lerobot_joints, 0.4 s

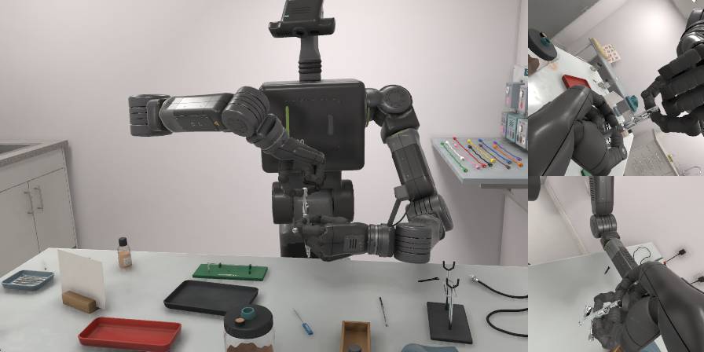R joints 97 31 -90 84 133 -72 -66, 442 -34 221, 0 11 -99, -40 91 10, 1, tips 18 35 106, 20 56 108, 6 45 63, -10 43 56, -22 41 51. L joints 35 12 -28 76 115 -71 16, 436 -45 172, -67 -74 11, -74 67 2, 0, tips 18 -35 106, 19 -55 108, 7 -45 63, -10 -43 56, -22 -42 51. Torso joints 368. Base. Camera 1378 -68 502, -97 -5 -24, -4 100 -4
{"right_j1.pos": 97.1, "right_j2.pos": 30.8, "right_j3.pos": -90.2, "right_j4.pos": 84.3, "right_j5.pos": 132.5, "right_j6.pos": -71.7, "right_j7.pos": -66.0, "right_grip.pos": 1, "right_thumb_x.pos": 18.2, "right_thumb_y.pos": 34.8, "right_thumb_z.pos": 106.2, "right_index_x.pos": 19.9, "right_index_y.pos": 56.1, "right_index_z.pos": 108.3, "right_middle_x.pos": 6.4, "right_middle_y.pos": 45.0, "right_middle_z.pos": 62.5, "right_ring_x.pos": -10.0, "right_ring_y.pos": 43.0, "right_ring_z.pos": 56.0, "right_little_x.pos": -21.7, "right_little_y.pos": 41.4, "right_little_z.pos": 51.3, "left_j1.pos": 34.6, "left_j2.pos": 11.7, "left_j3.pos": -27.7, "left_j4.pos": 75.7, "left_j5.pos": 115.4, "left_j6.pos": -71.1, "left_j7.pos": 15.8, "left_grip.pos": 0, "left_thumb_x.pos": 17.5, "left_thumb_y.pos": -35.0, "left_thumb_z.pos": 106.0, "left_index_x.pos": 19.0, "left_index_y.pos": -54.6, "left_index_z.pos": 107.6, "left_middle_x.pos": 6.6, "left_middle_y.pos": -45.3, "left_middle_z.pos": 62.9, "left_ring_x.pos": -10.0, "left_ring_y.pos": -42.7, "left_ring_z.pos": 55.9, "left_little_x.pos": -22.0, "left_little_y.pos": -41.6, "left_little_z.pos": 50.5, "t1.pos": 368.3, "forward.pos": 0.0, "left.pos": 0.0, "turn_left.pos": 0.0}

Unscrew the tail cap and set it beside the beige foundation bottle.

{"right_j1.pos": 95.3, "right_j2.pos": 17.7, "right_j3.pos": -87.3, "right_j4.pos": 66.6, "right_j5.pos": 134.0, "right_j6.pos": -98.5, "right_j7.pos": -95.0, "right_grip.pos": 0, "right_thumb_x.pos": 19.1, "right_thumb_y.pos": 43.6, "right_thumb_z.pos": 102.0, "right_index_x.pos": 20.6, "right_index_y.pos": 47.5, "right_index_z.pos": 103.4, "right_middle_x.pos": 6.4, "right_middle_y.pos": 45.0, "right_middle_z.pos": 62.4, "right_ring_x.pos": -10.1, "right_ring_y.pos": 43.3, "right_ring_z.pos": 55.7, "right_little_x.pos": -21.1, "right_little_y.pos": 40.7, "right_little_z.pos": 51.4, "left_j1.pos": 34.6, "left_j2.pos": 11.8, "left_j3.pos": -27.7, "left_j4.pos": 75.8, "left_j5.pos": 115.4, "left_j6.pos": -71.1, "left_j7.pos": 15.7, "left_grip.pos": 0, "left_thumb_x.pos": 20.5, "left_thumb_y.pos": -54.0, "left_thumb_z.pos": 96.0, "left_index_x.pos": 24.0, "left_index_y.pos": -33.7, "left_index_z.pos": 88.7, "left_middle_x.pos": 6.6, "left_middle_y.pos": -45.4, "left_middle_z.pos": 63.0, "left_ring_x.pos": -10.5, "left_ring_y.pos": -42.2, "left_ring_z.pos": 56.5, "left_little_x.pos": -21.5, "left_little_y.pos": -41.6, "left_little_z.pos": 50.9, "t1.pos": 368.6, "forward.pos": 0.0, "left.pos": 0.0, "turn_left.pos": 0.0}
